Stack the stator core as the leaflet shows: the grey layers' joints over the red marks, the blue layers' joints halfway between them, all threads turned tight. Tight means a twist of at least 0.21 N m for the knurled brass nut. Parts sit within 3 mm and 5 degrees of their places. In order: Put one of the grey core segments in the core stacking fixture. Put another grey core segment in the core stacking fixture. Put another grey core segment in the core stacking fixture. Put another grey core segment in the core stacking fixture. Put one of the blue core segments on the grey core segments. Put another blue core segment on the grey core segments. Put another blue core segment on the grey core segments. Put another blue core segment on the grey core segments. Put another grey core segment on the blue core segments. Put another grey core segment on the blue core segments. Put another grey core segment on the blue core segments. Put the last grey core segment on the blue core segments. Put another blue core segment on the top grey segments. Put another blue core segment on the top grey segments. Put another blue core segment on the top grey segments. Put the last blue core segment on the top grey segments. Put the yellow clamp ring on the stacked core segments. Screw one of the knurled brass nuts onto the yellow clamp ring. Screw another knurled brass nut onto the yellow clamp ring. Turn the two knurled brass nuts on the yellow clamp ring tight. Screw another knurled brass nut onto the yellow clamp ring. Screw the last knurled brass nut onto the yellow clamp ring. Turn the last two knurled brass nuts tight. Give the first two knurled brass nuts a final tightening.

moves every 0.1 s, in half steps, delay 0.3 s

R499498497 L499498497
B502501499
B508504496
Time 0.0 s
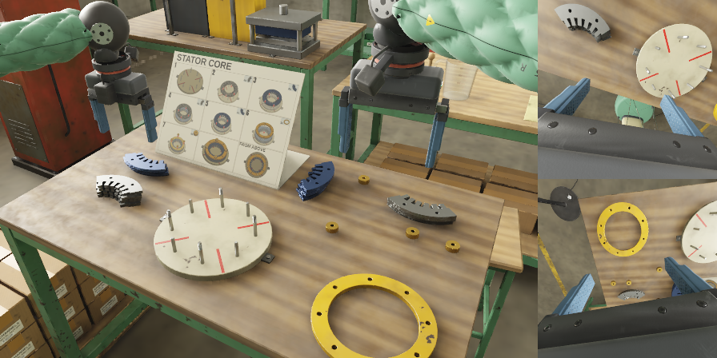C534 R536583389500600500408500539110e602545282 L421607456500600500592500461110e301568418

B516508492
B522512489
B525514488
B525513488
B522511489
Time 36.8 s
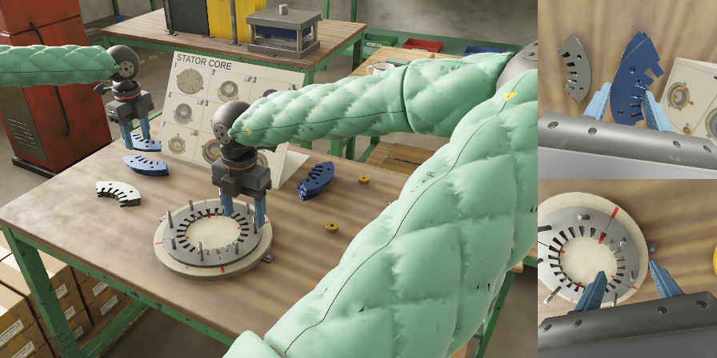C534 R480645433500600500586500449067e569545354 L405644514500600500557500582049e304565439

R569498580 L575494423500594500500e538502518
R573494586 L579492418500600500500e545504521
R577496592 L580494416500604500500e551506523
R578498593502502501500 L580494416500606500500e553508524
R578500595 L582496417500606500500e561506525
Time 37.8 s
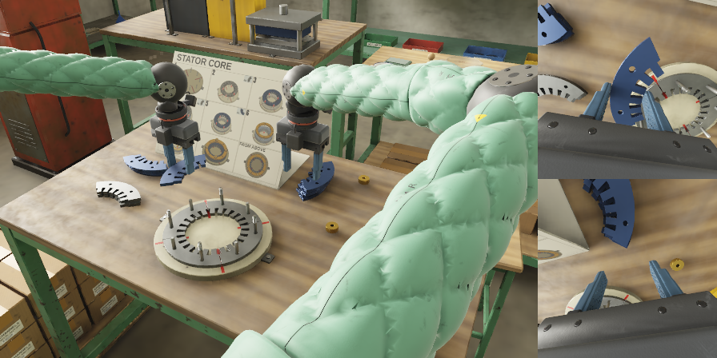C534 R512644473500600500585500448067e566555361 L440643480500600500583500444049e319564445

R530522536 L532504464498542499500e540510512
R515512517 L517500479500522500500e527512509
R507502505 L506494490500508500500e521510507
L502494494
hold
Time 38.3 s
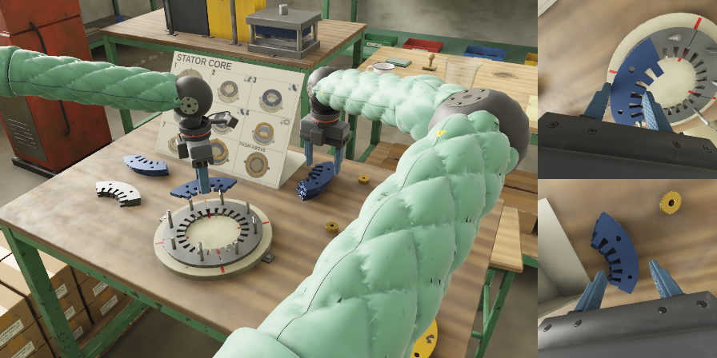C534 R527652491500600499585500447067e558565370 L455646465500600499528499404049e331565448

L501496498500500500500
hold
R500502500502498501500 L501496498
R496508505502496501500 L501502498
R495520507500494500500 L499512497
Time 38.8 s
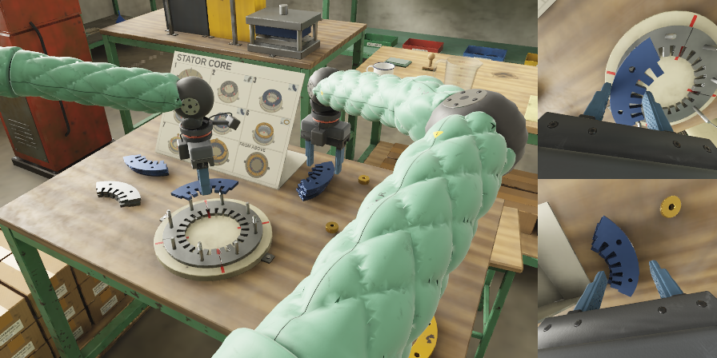C534 R527653491500600500585500447067e558565371 L455646464500600499526499403049e332565449

R496530505 L499526497502500501500
R498532499 L501536498
R502522496 L502542496
R502508496 L502538496e517524507
R502500496 L499534497e521520507
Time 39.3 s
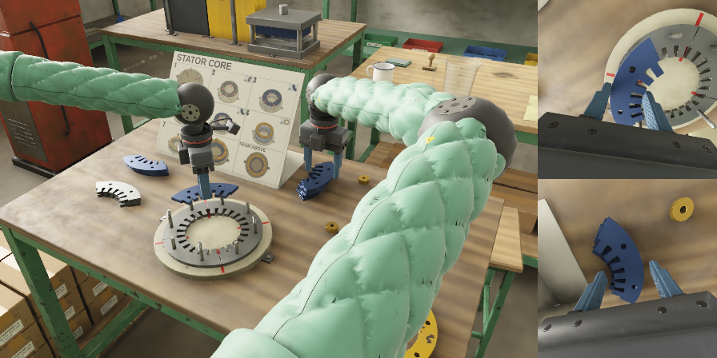C534 R526657493500600500587500450067e556568372 L455649464500600500526500403049e332567449

L499522497
L501510498
L501502498
hold
R502498496
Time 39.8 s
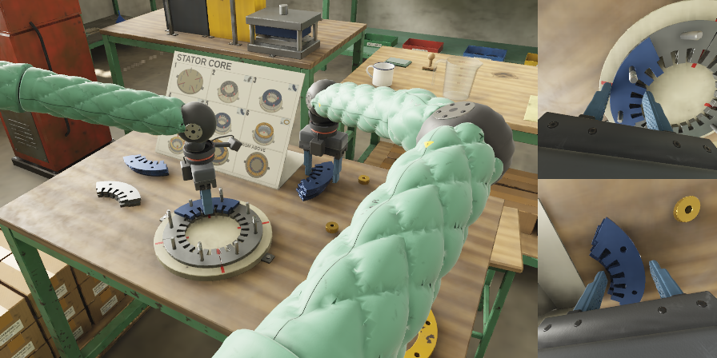C534 R526660493500600500587500450067e556570373 L455660464500600500526500403049e333571450

R502498496502500501473
hold
R501496498500500500500
R499496497
hold
hold
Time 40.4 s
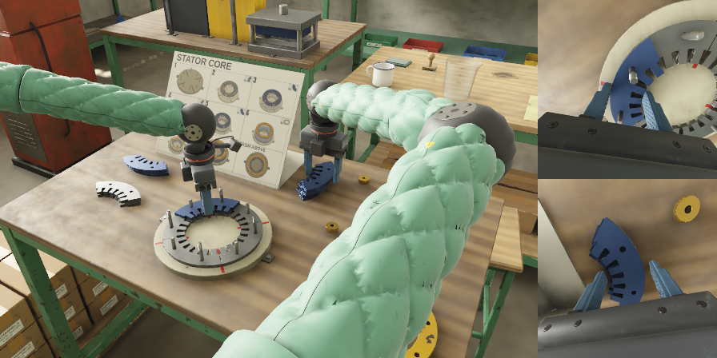C534 R526660493500600501586500450065e557570372 L455660464500600500526500403049e333571450

hold
hold
L501494498
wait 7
L501496498500500500517
hold
hold
L500498496
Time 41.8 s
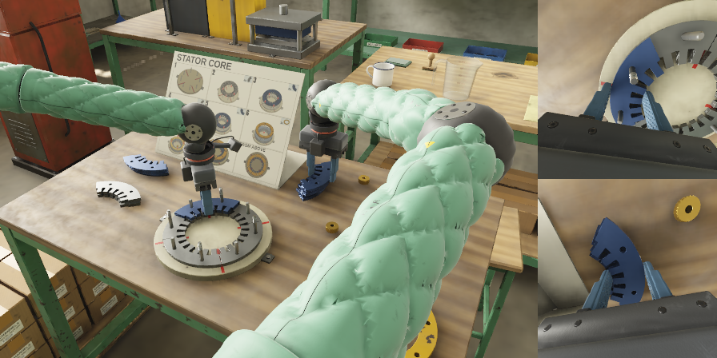C534 R526660493500600500586500450050e556570373 L455660464500600500526500403049e333571450

R502494496 L500494496
R502482496 L502482496
R501460498 L501462498
R501426498 L502432496
R500406496500500500500 L499414497501498503500e505468498
